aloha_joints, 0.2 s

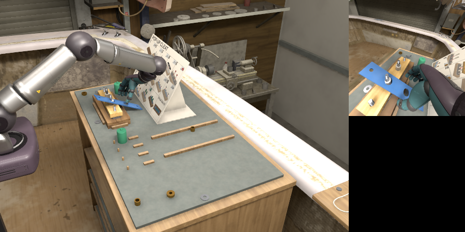R joints -9 60 7 56 37 87 -82, 548 236 93, -48 -1 -88, -8 100 3, 64, tips 15 7 124, 21 87 125, 4 86 125, -12 87 122, -28 89 109. Torso joints 706. Base. Camera 198 -1053 792, 36 77 -52, 91 -42 0
[-0.150, 1.048, 0.113, 0.974, 0.644, 1.513, -1.436, 0.67, 0.015, 0.007, 0.124, 0.021, 0.087, 0.125, 0.004, 0.086, 0.125, -0.012, 0.087, 0.122, -0.028, 0.089, 0.109, 0.706, 0.000, 0.000, 0.000]

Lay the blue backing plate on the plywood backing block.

[-0.146, 1.051, 0.118, 1.040, 0.643, 1.458, -1.476, 0.68, 0.015, 0.007, 0.124, 0.021, 0.087, 0.125, 0.004, 0.086, 0.125, -0.012, 0.087, 0.122, -0.027, 0.090, 0.109, 0.706, 0.000, 0.000, 0.000]
